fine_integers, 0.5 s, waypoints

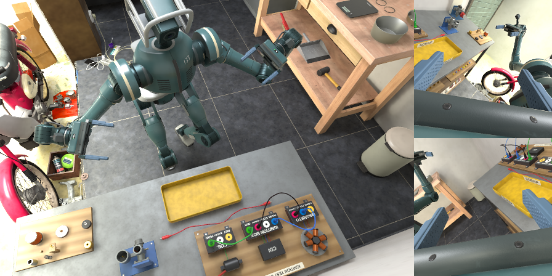R 332 -378 272, 53 83 -18, 76 -56 -31, 110. L 388 210 367, 15 -97 -21, -92 -21 32, 110. Base. Camera 899 -315 1050, -44 27 -86, 52 85 1
33216,-37845,27195,-18417,-6429,-12821,11000,38812,21049,36718,16204,-9760,9786,11000,0,0,0

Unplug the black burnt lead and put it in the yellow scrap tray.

33196,-37825,27208,-18409,-6441,-12817,11000,38778,21060,36733,16194,-9763,9788,11000,12478,3145,-2049
